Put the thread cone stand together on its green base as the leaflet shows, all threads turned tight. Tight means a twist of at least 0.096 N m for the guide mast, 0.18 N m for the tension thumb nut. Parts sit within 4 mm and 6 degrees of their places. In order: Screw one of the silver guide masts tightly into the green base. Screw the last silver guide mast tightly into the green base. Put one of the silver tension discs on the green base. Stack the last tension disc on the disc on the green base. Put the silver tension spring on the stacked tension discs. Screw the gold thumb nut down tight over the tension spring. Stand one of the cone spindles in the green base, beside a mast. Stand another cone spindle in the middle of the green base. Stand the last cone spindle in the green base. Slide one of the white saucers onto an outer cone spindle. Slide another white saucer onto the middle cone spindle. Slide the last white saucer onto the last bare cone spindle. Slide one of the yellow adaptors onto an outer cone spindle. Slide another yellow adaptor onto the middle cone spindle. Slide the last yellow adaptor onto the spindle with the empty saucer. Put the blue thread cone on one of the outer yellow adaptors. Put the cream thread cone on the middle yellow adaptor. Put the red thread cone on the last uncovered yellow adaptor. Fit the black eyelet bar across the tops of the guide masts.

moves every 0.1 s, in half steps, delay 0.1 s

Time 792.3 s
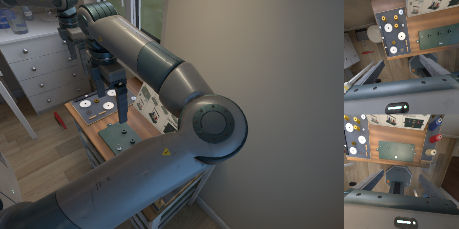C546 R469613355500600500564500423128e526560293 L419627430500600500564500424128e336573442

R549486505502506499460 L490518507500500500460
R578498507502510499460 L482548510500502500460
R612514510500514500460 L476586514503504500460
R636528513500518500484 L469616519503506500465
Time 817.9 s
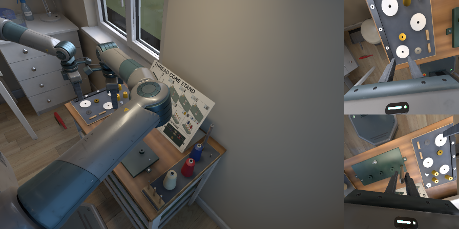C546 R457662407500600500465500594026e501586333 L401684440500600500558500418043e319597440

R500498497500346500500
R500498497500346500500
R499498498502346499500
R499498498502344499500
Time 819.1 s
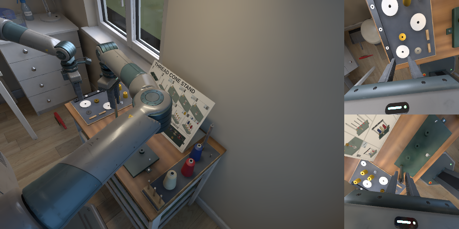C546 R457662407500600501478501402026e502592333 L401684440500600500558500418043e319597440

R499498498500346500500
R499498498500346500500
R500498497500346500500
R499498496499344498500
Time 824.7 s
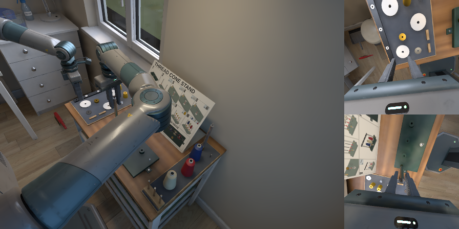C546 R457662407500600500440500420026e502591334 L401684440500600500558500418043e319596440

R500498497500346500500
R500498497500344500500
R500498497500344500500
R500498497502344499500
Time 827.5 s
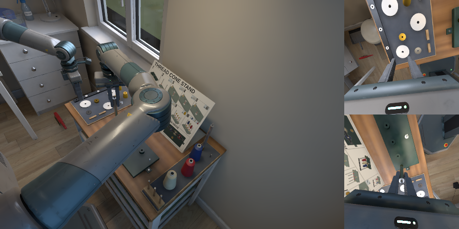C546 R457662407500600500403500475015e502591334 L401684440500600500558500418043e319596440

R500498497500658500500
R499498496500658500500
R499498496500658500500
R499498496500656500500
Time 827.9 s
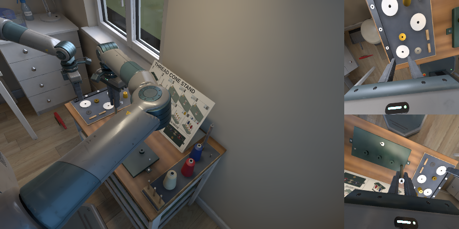C546 R457662407500600500418500557015e501589334 L401684440500600500558500418043e319596440

R500498497500656500500
R499498496500658500500
R500498497500648500500
R500498497500606500500
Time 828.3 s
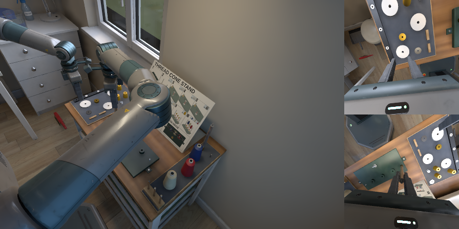C546 R457662407500600500500500600016e501587334 L401684440500600500558500418043e319596440

R500498497500560500500
hold
hold
hold
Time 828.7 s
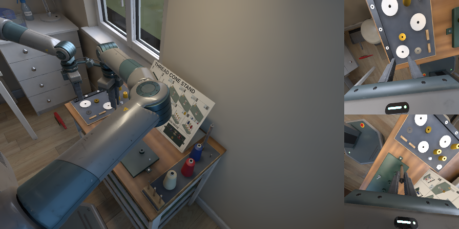C546 R457662407500600500535500594016e501586334 L401684440500600500558500418043e319596440

R499498496500500500517
hold
R500496497
R500480497
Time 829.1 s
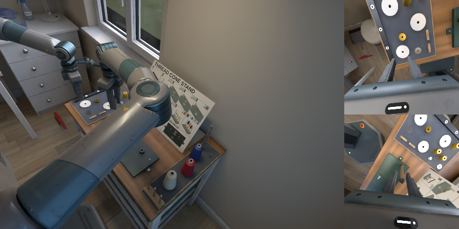C546 R457662407500600500535500594033e501586334 L401684440500600500558500418043e319596440

R500454497
R500416497
R502380496
R516360491502484499500
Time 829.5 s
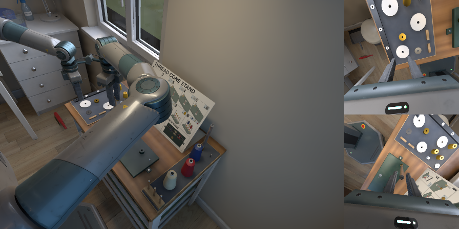C546 R458654407500600500535500594033e501582333 L401684440500600500558500418043e319596440

R536352485502460499500
R566372476500428500500
R595402468500404500500
R616440463500388500500
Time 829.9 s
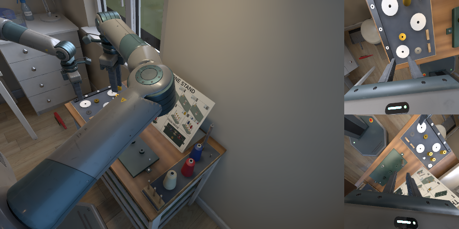C546 R464633405500600501512499599033e502571329 L401684440500600500558500418043e319596440

R625470462500380500500
R625490462499376498500
R620498463499374498500
R614502464499374498500
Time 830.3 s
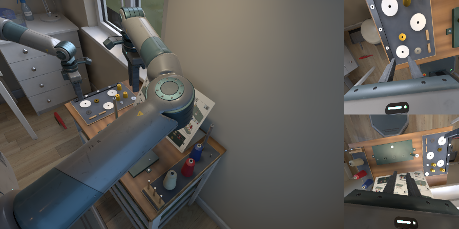C546 R483627399500600501449499586033e511571320 L401684440500600500558500418043e319596440

R612504466499374498500
R609506468500374500500
R610506469502374499500
R609508471502376499500
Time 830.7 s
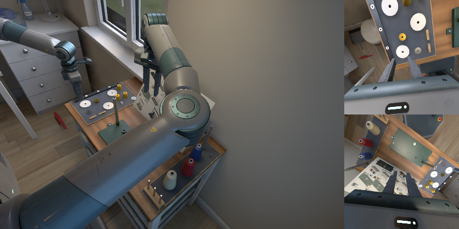C546 R499628395500600500409500542033e519575313 L401684440500600500558500418043e318596440

R608508473502376499500
R607510472499374498500
R607512472499374498500
R608512469500376497500
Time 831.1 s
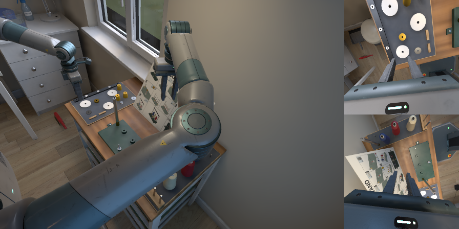C546 R516630391500600501403500475033e524579307 L401684440500600500558500418043e318596440

R606512467502378499500
R608512466502380499500
R608514466499382498500
R610516465500384497500
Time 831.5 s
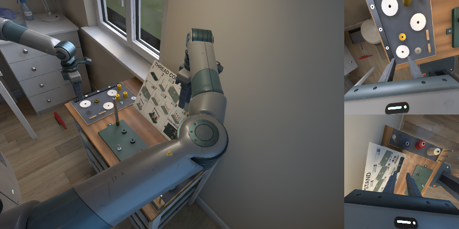C546 R536632386499600501447500415033e528581302 L401684440500600500558500418043e318596440

R611520464500386497500
R615522462502390499500
R617530462500396497500
R611538464500406497500
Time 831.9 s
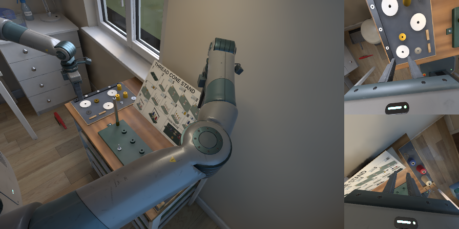C546 R554635380499600501506501400033e530584300 L401684440500600500558500418043e318596440

R583546472499428498500
R552546481499452498500
R522534490
R508518494
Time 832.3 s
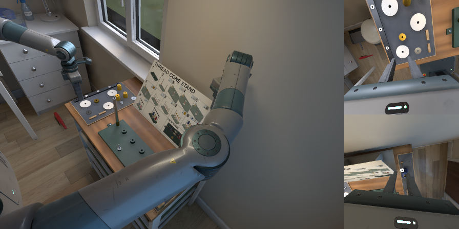C546 R567643377499600500544500410033e530587300 L401684440500600500558500418043e318596440

R502506496502496499500
hold
hold
R498498497
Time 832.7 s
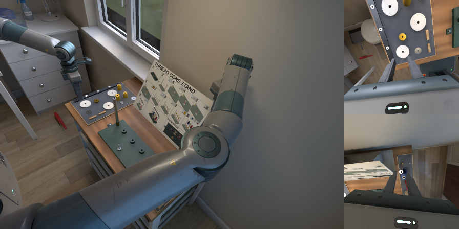C546 R567644376500600501546501411033e530588300 L401684440500600500558500418043e318597440

hold
hold
R499516498
R498538501
R498564501
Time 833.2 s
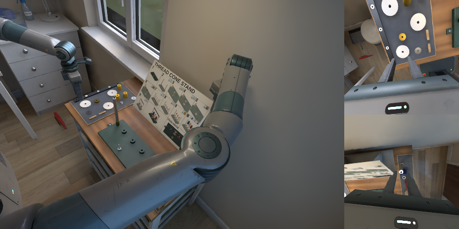C546 R567645377500600501546501411033e530588299 L401684440500600500558500418043e318596440

R500576500
R500574497
R499566496
R498544497
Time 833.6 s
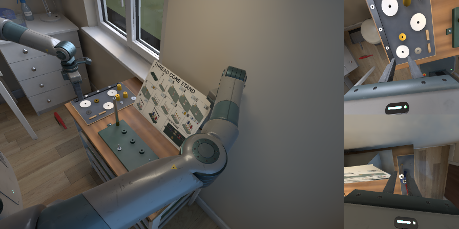C546 R568657377500600500546500411033e531594299 L401684440500600500558500418043e318596440

hold
R499508498
hold
R499500496500500500468
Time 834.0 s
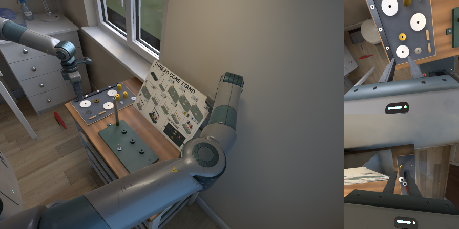C546 R567661377500600501546501411033e531598299 L401684440500600500558500418043e318596440

hold
hold
hold
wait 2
R499472498
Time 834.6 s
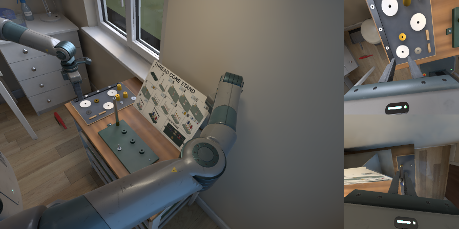C546 R567661377500600500546500411015e531598299 L401684440500600500558500418043e318596440

R498444497
R493400497500494500500
R484368491500488500500
R464356486500482500500
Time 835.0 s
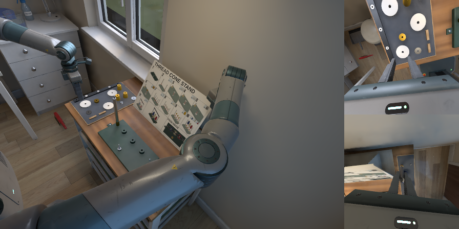C546 R567653377500600500547500412015e531594299 L401684440500600500558500418043e318597440

R441362478500478500500
R408392466500474500500
R383426457500472500500
R359470452500470500500
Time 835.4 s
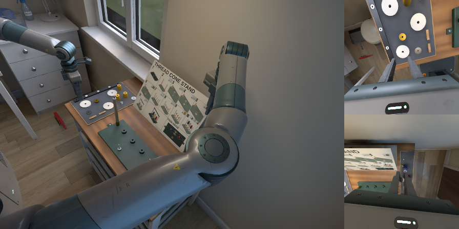C546 R560634375501600500556500417015e532583295 L401684440500600500558500418043e318596440

R349508447498468501500
R347544448500466503500
R350568449498468504500
R352576449498468504500
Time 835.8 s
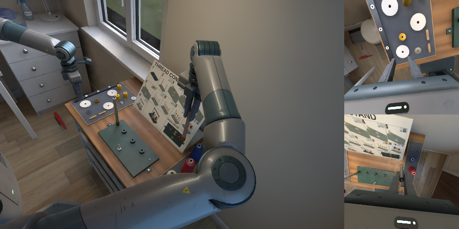C546 R537632368502600501570499428015e536583284 L401684440500600500558500418043e318597440

R352576449498470504500e510542483
R361576451500474503500
R376578455500478503500
R411576467
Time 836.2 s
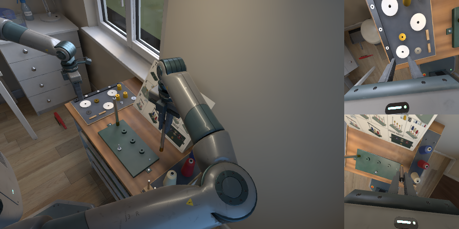C546 R512645360501600501581499442015e539590280 L401684440500600500558500418043e318597440

R446566479500492503500
R476546490
R489524495
hold
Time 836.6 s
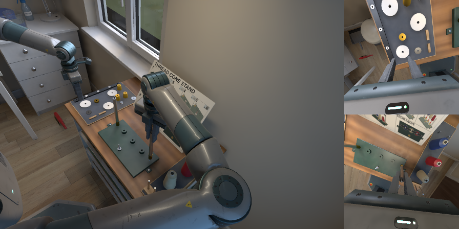C546 R503655357500600500584500446015e539596280 L401684440500600500558500418043e318597440

hold
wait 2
R500500497
R500504497
R500508497
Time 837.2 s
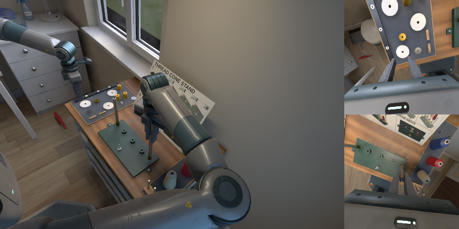C546 R503656357500600500584500446015e539597280 L401684440500600500558500418043e318597440

R500512497
R500512497
R499514496
R499512496
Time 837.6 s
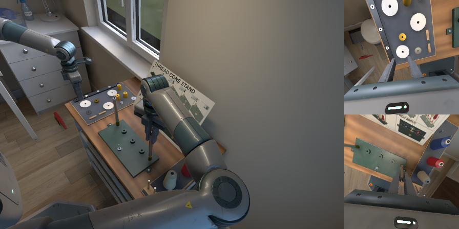C546 R503658357500600500584500446015e539598280 L401684440500600500558500418043e318597440

R499514496
R500510497
hold
R499498496
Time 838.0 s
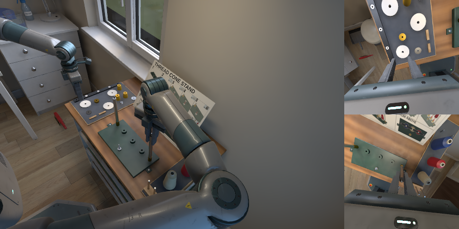C546 R503660357500600500584500446015e539599280 L401684440500600500558500418043e318596440

hold
hold
hold
hold
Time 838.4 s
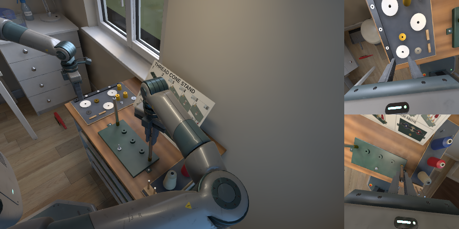C546 R503660357500600501584500446015e539599280 L401684440500600500558500418043e318597440

hold
R499498496500546500500
R499498496500592500500
R499498496500630500500
R499498496500644500500
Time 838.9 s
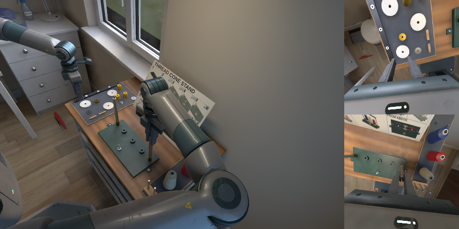C546 R503660357500600500567500425015e539599280 L401684440500600500558500418043e318597440

R499498496500648500500
R499498496501650502500
R499498496501652502500e501498502
R499498496501652502500
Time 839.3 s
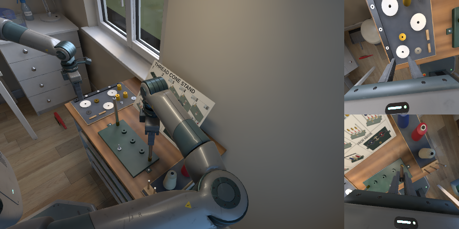C546 R503660357500600500492500400015e539600280 L401684440500600500558500418043e318597440

R499498496501652502500
R499498496501652502500
R498498494501652502500
R498498494501652502500e501496494
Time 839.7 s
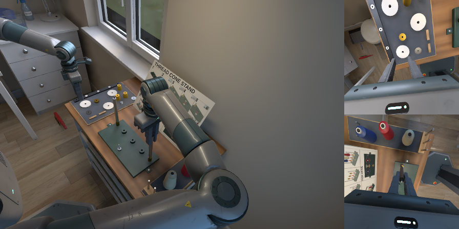C546 R503660357500600500421500439015e539599280 L401684440500600500558500418043e318597440

R498498494501650502500
R498498494501650502500
R498498494500652500500
R498498494500652500500
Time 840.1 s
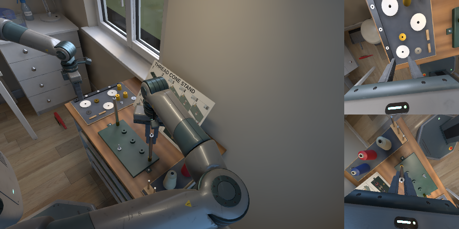C546 R503660357500600500400500506015e539598280 L401684440500600500558500418043e318597440

R498498494502652499500
R498498494502652499500
R498498494500652500500
R498498494500650500500e500494500
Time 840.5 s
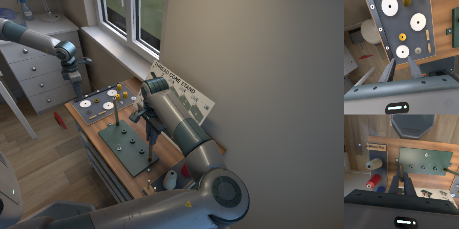C546 R503660357500600500437500578015e539598280 L401684440500600500558500418043e318597440

R498498494500650500500
R498498494500650500500
R498498494500646500500
R498498494500610500500
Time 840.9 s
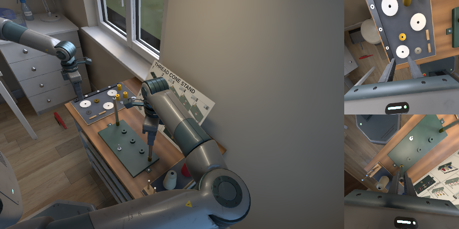C546 R503660357500600500514500599015e539598280 L401684440500600500558500418043e318596440

R498498494500566500500
hold
hold
hold
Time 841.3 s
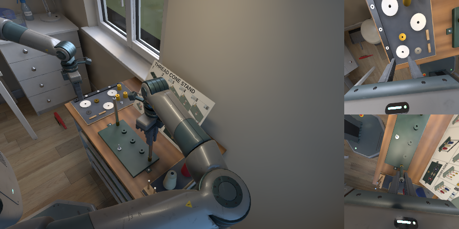C546 R503660357500600500559500581015e539598280 L401684440500600500558500418043e318596440

hold
R499498496
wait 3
R499498496500452500510
R498500497500406500500
R498500497502366499500
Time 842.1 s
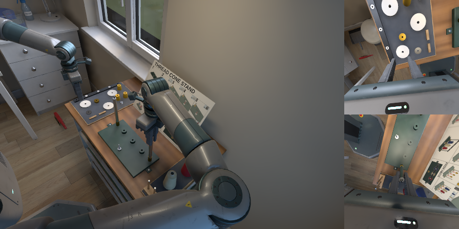C546 R503660357500600500556500583026e539598280 L401684440500600500558500418043e318596440

R498500497502352499500
R499498498502346499500
R500498497499346498500
R500498497499344498500e497498507
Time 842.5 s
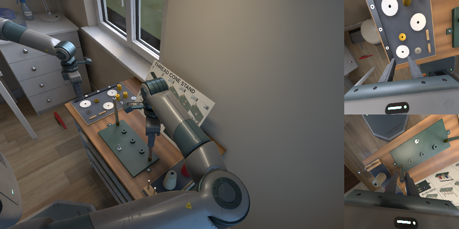C546 R503660357500600500483500599025e539599280 L401684440500600500558500418043e318596440

R500498497500344500500
R499498498500344500500
R499498498500346500500
R500498497500346500500
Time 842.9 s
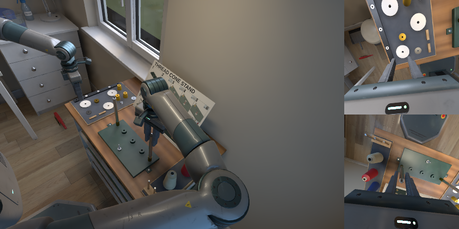C546 R503660357500600500414500552025e539599280 L401684440500600500558500418043e318596440

R500498497500346500500
R500498497500344500500
R500498497500344500500e502500499
R500498497500344500500
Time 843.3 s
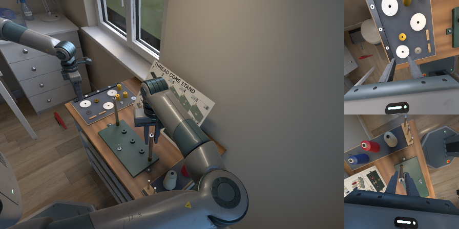C546 R503660357500600500405500470025e539599280 L401684440500600500558500418043e318596440

R500498497500346500500
R498500497500346500500
R498500497500346500500
R499498498500344500500
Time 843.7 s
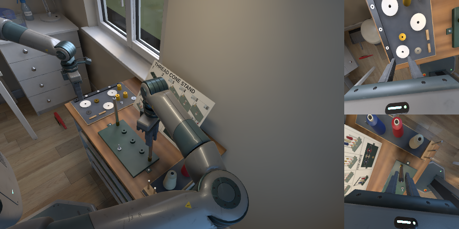C546 R503660357500600500460500408025e539599280 L401684440500600500558500418043e318596440

R500498497500344500500e502496499
R500498497500344500500
R500498497500346500500
R499498498500346500500
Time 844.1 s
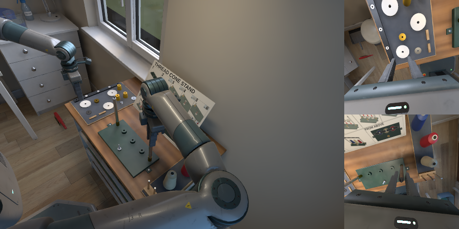C546 R503660357500600500543500410025e539599280 L401684440500600500558500418043e318596440

R499498498500346500500
R500498497500348500500
R500498497502384499500
R500498497502432499475
